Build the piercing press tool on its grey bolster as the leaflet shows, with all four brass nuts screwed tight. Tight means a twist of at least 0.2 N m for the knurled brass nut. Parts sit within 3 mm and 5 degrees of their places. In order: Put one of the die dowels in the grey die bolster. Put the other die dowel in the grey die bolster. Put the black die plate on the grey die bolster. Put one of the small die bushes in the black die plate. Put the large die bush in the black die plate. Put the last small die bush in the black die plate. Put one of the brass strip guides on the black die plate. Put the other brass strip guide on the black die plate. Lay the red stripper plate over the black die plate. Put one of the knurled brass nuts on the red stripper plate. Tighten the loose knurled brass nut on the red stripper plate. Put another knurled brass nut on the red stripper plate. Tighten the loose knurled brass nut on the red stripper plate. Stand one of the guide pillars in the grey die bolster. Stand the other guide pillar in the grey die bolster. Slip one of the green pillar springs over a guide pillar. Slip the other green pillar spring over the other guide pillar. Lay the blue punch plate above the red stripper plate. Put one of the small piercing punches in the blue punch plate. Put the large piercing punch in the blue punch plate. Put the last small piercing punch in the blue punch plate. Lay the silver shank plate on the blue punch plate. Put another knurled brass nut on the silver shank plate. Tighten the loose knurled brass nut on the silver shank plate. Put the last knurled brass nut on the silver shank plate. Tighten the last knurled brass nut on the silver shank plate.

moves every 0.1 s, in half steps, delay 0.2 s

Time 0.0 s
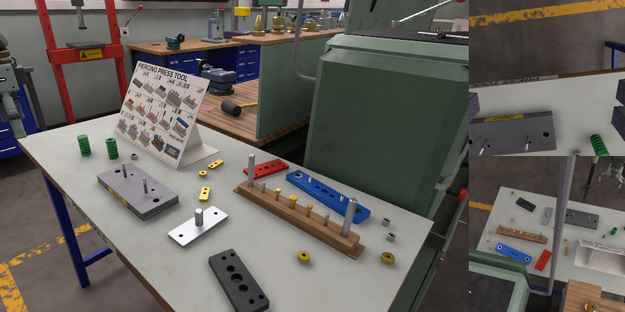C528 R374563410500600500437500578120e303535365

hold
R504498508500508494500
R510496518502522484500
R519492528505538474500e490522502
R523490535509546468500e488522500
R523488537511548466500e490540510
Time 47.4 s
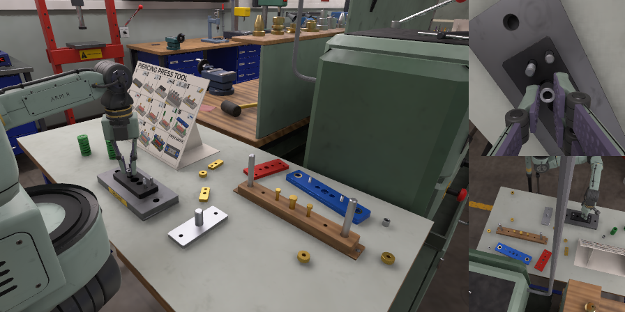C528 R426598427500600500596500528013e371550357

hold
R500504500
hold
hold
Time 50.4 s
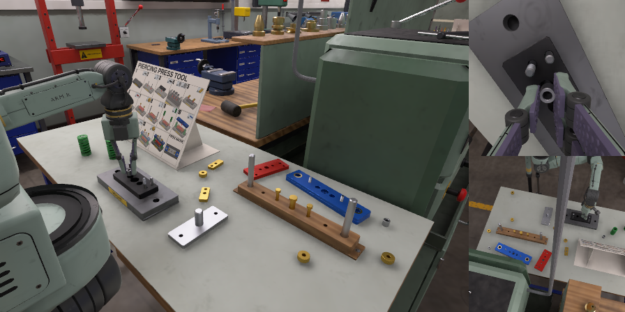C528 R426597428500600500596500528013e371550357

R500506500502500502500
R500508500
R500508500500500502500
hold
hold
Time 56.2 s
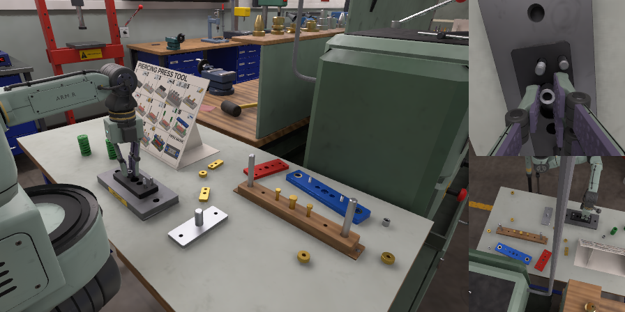C528 R427599428497600497569504572013e373546359

R500506500500586502500e496520504
R500504500500586500500
R500500500500556500500
Re500500500
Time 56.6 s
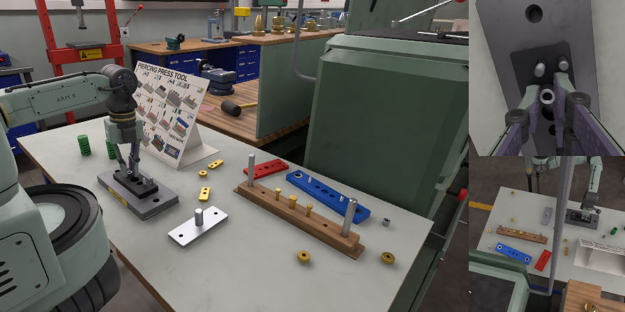C528 R426600428495600499590505542013e372549359

hold
hold
R500504500
R500508500
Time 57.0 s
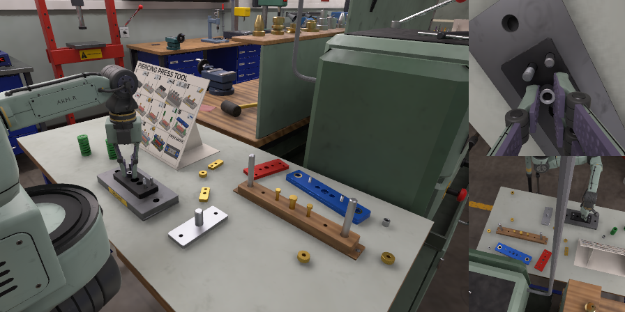C528 R426600428495600499596505528013e372549359

hold
hold
hold
R500500500500500500510
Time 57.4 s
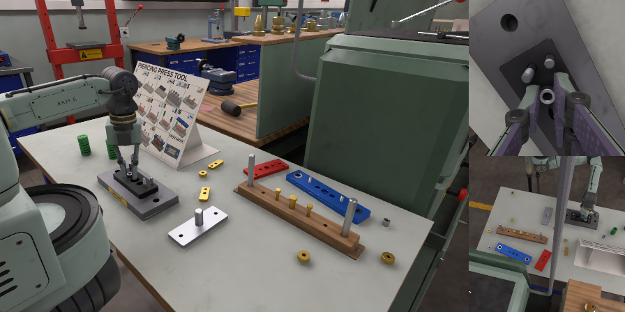C528 R426601428495600499596505528013e372550359

hold
hold
hold
hold
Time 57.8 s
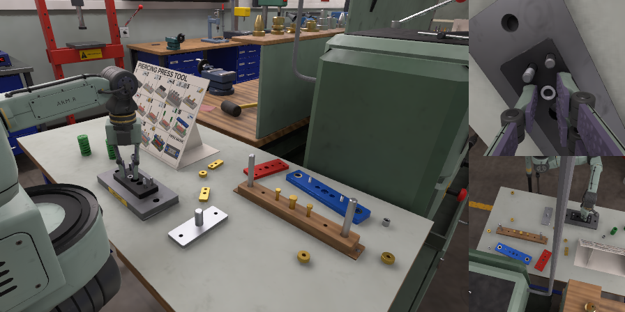C528 R426601428495600499596505528023e372550359

hold
R500472500500500500515
R500442506e510468500
R493434530500492498500e520464512
R483444560500482498500
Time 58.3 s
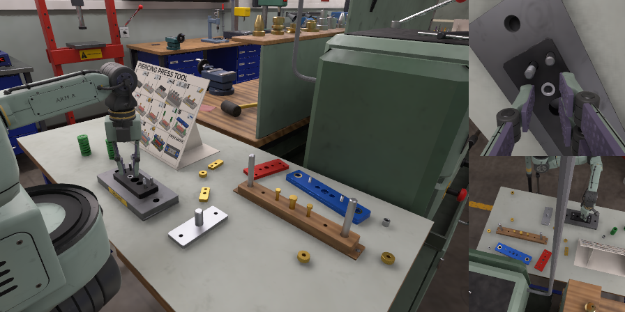C528 R426595428495600499596505528031e373547359

R478476587500472498500
R474506601502466498500e541504553
R473520607502462498500e547510557
R473522607504460498500e553516561
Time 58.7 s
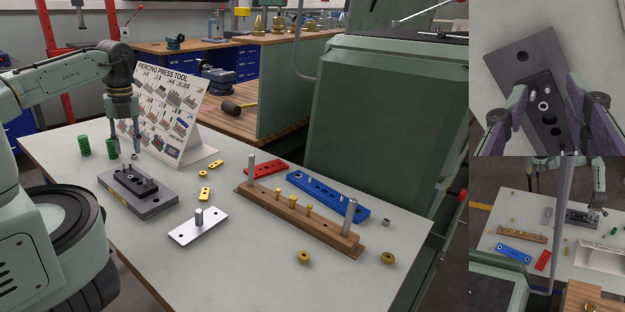C528 R422588445498600499589503546038e381545368

R472526605504460498500e559522561
R474532597504464498500e563522559
R482542564502478500500
R491548532502492502500
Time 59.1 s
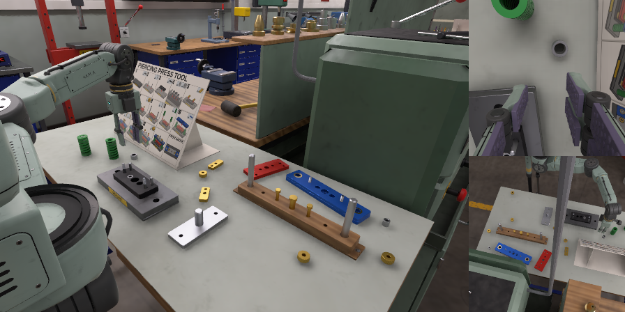C528 R416594468501600499572500569038e395549382

R496532514
R498512504
R500502500
hold
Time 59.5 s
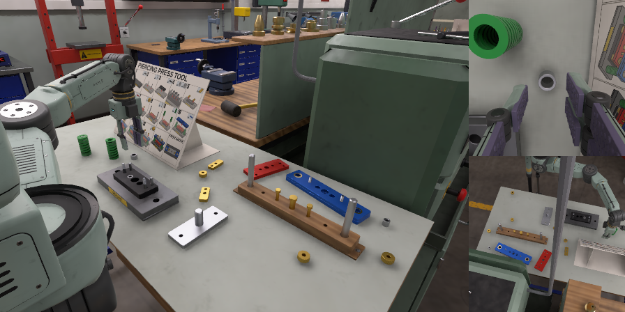C528 R415600472500600499570500572038e397552385

R500504500
R500520500
R500536500
R500542500
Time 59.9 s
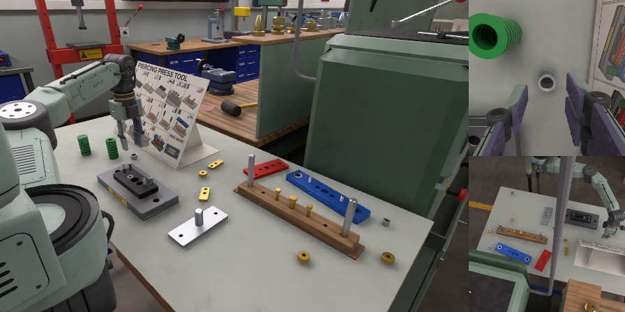C528 R415602472500600500569500572038e397553384

R502534498
R502520498
R500506500
hold
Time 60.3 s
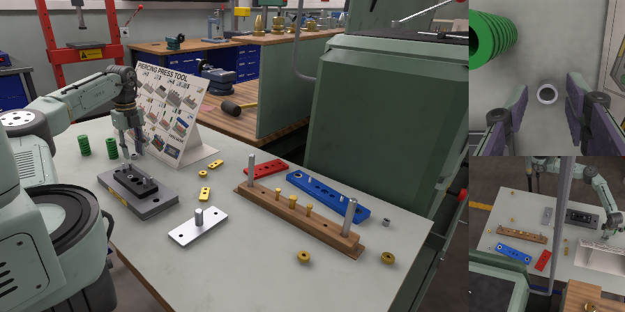C528 R415609472500600500570500572038e395557384

hold
R500500500500500500462
hold
hold
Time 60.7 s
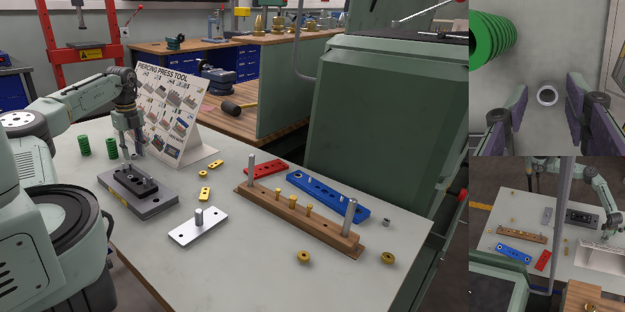C528 R415609472500600500570500572037e395557384

hold
hold
hold
R502496500
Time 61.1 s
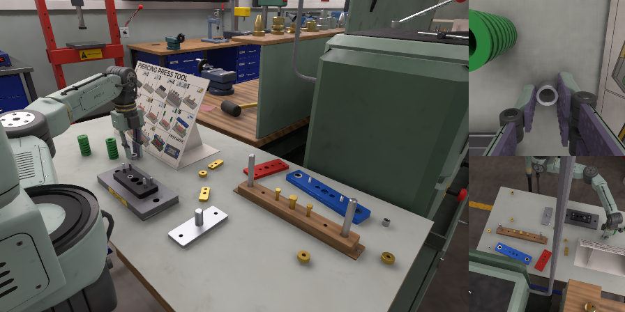C528 R415609472500600500570500572020e395557384

R502472498e504480500
R508448494e506466498
R531444473e492468486
R555454451e477474477
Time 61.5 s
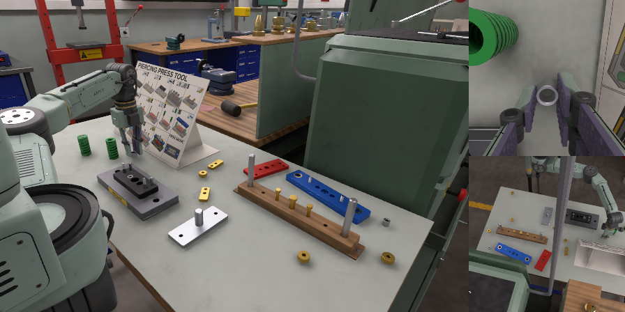C528 R416603471500600500569500572020e395553384

R565468436e473474473
R568480430e473480473
R558484419e467484467
R542484407e459486457
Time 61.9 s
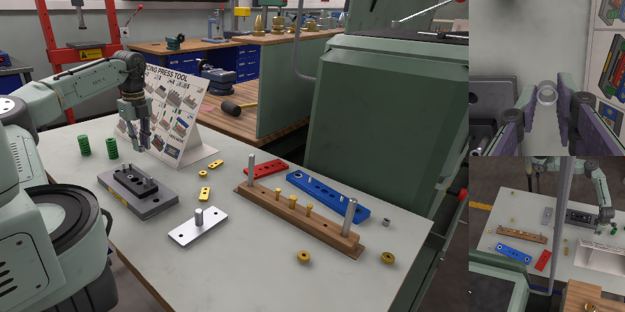C528 R429596458500600501570500572020e390548378

R516484402e451486445
R498486400e449488439
R486492400e446492433
R482502406e452496435
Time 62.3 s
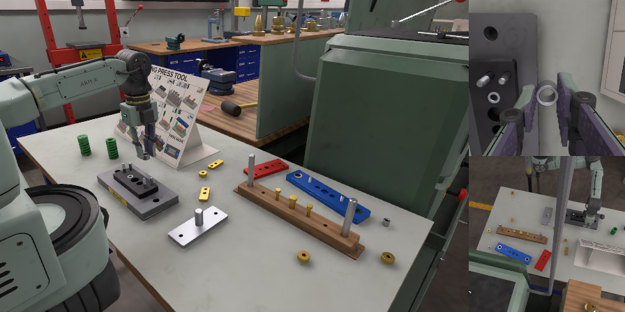C528 R434592438500600501570499572020e380545366

R486522436
R493536468
R498526490
hold
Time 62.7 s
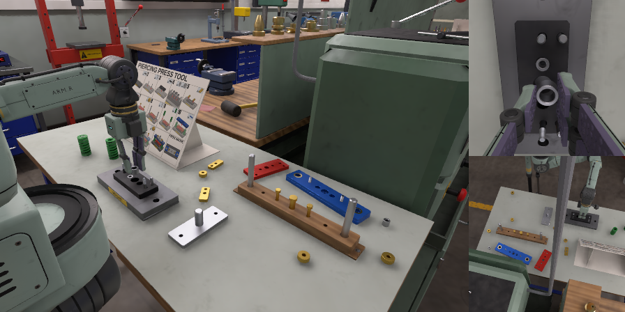C528 R431596424500600500570500572020e372546356

hold
hold
R498504500
R498506500
hold
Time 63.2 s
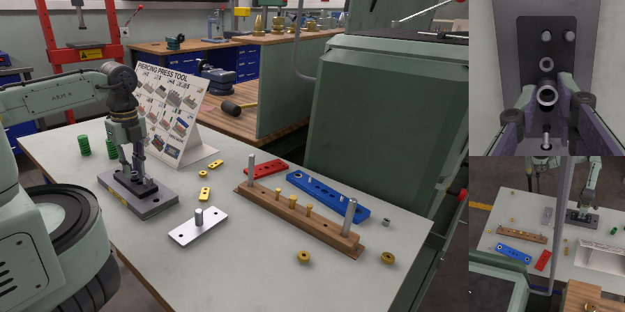C528 R431597423500600500570500572020e371547356

hold
hold
R500506500
R500512500
R500510500
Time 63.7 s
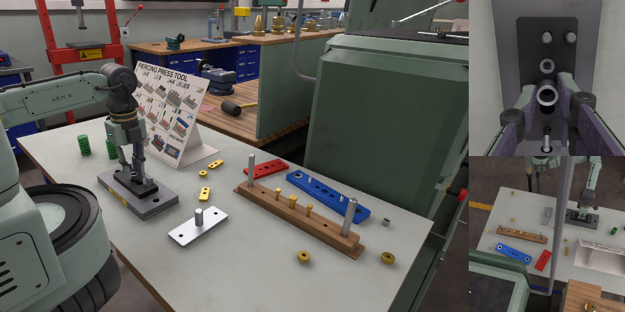C528 R431598423500600500570500572020e371547356

hold
hold
R500506500498462500500e502490498
R500506500498422500500
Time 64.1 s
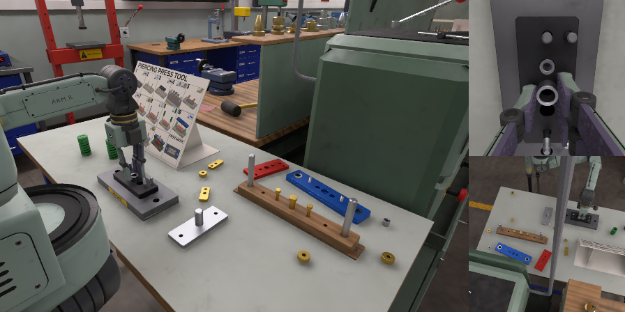C528 R431599423500600500570500572020e371548356

R500504500500408500500e506472492
R500500502500420500500
R500498500500486500500
R500498500500554500500e498510504
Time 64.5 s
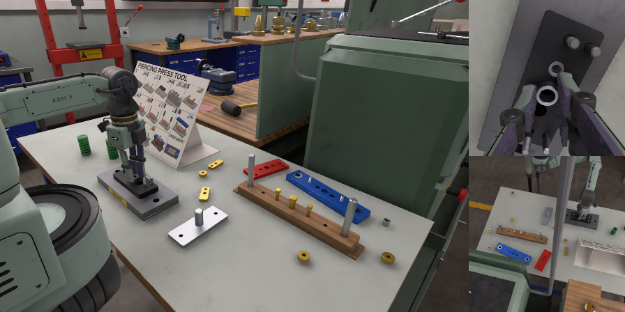C528 R431600423500600500523500597020e372543355

R500500500500588500500
R500500500500588500500e494526506
R498500500500554500500
R500500500
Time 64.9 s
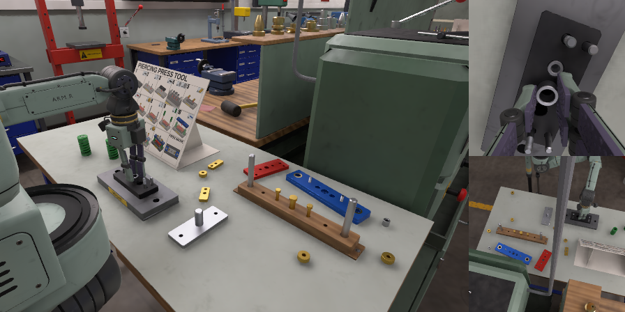C528 R431600423500600499557500582020e371547356

R500500500500502500500
hold
hold
R500506500
R500510500
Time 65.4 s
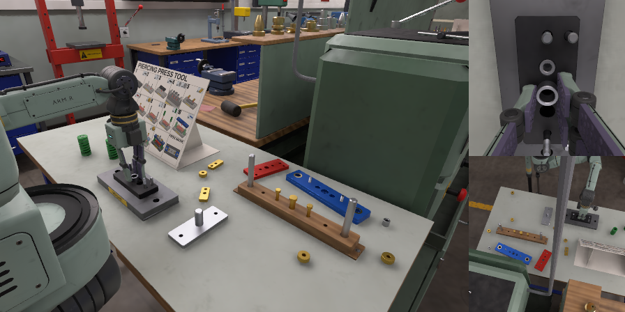C528 R431600423500600499570500572020e371548356

R500508500
hold
hold
R500502500500500500510
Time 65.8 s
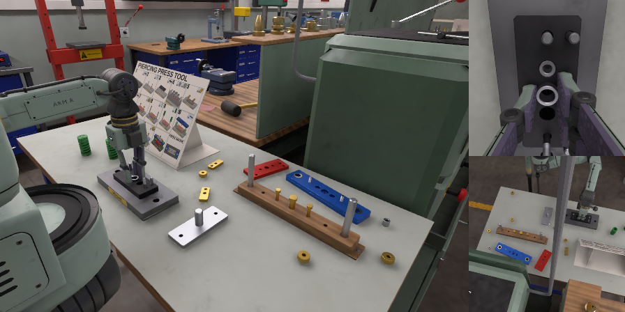C528 R431601423500600499569500572020e371549356

R500502500500500500509
hold
hold
hold
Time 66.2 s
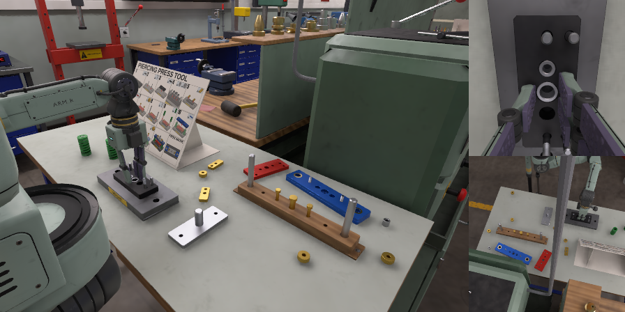C528 R431601423500600500569500572028e371549356

hold
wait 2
R500472500500500500504e504482498
R504440500e510466498
R526428489e516462504
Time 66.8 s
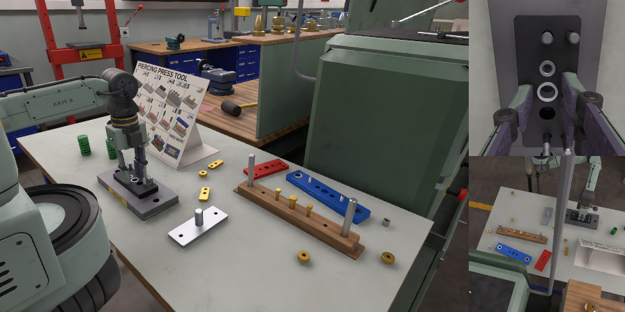C528 R431601423500600499569500572029e371547356

R556438479e522464513
R581464470e529470523
R595492464e533478531
R603504460e537482537
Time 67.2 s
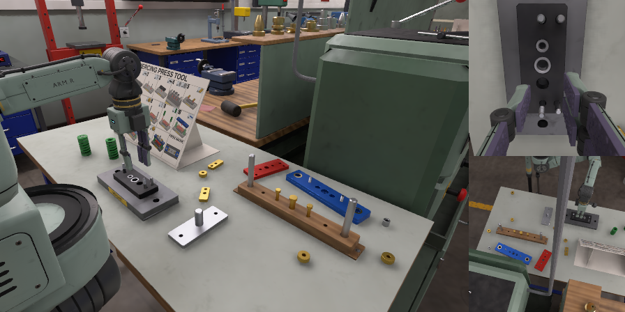C528 R439587420500600500569500572033e376540359

R603506460e541480539
R603506460e545500551
R605506457e551514561
R601506462
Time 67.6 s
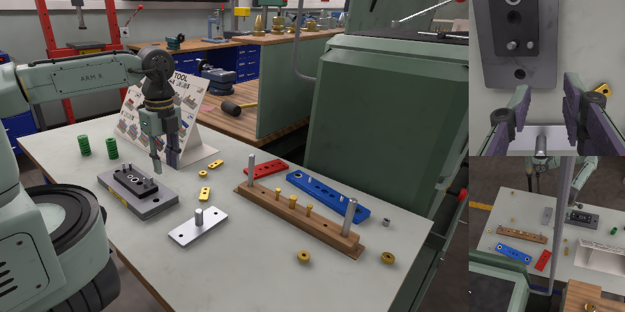C528 R461587411499600500569500572032e385536368

R601504464
R603504466e575512560
R605506469e583514558
R607506471e591500548
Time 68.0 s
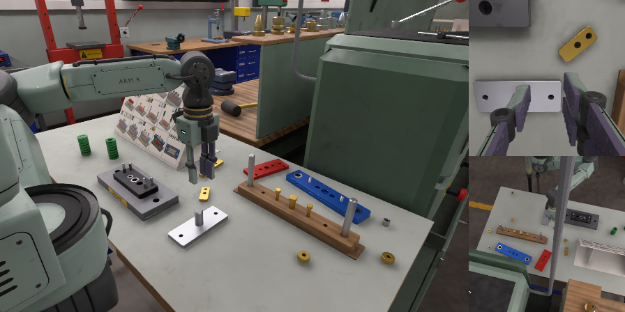C528 R484588403499600500569501572032e400538381

R605504473e593490538
R609504477
R606506481e601520538
R608506483e605524532
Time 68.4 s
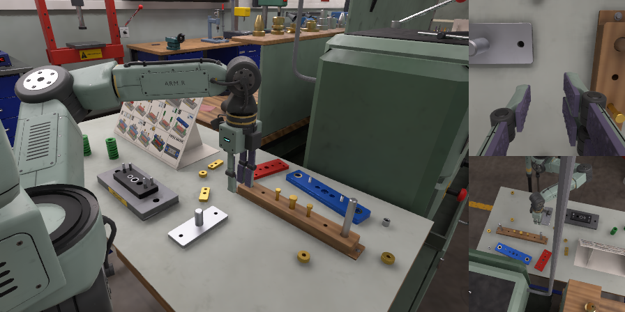C528 R508589397499600499569501572033e421537391

R612506485
R612504487
R610504491
R608506495e604500492
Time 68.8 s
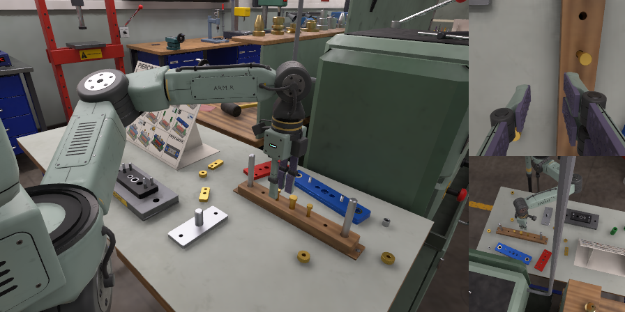C528 R532590393499600499569501572033e446540396

R610506497e606500483
R610504499e606508479
R612504501e607512471
R608504501e605512463
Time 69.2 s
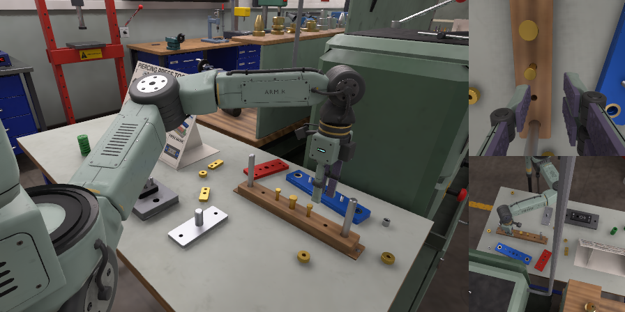C528 R556591392499600499569501572033e470542392

R610506499e609516453
R608510501e609520443
R598516502e601524438
R566532502e565524456
